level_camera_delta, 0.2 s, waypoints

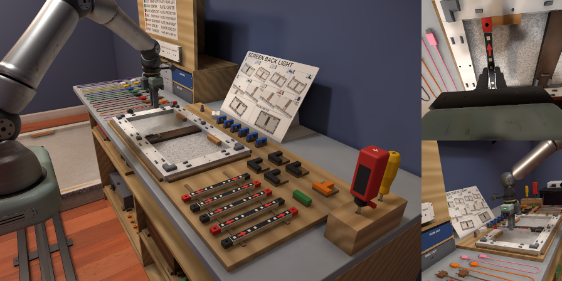R -231 408 1178, 0 100 0, 53 0 -85, 15. Camera 502, 0 44 90, 100 0 0

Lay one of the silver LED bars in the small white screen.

R478506543501500500485
